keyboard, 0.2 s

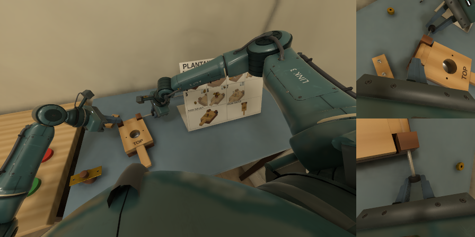R -120 431 425, -36 89 27, -44 -42 79, 25. L -265 393 343, 51 69 51, 70 1 -72, 0. Base. Head -18 48. Camera 465, 0 74 67, 100 0 0

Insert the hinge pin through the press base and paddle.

R> a4 r1 s1 x4
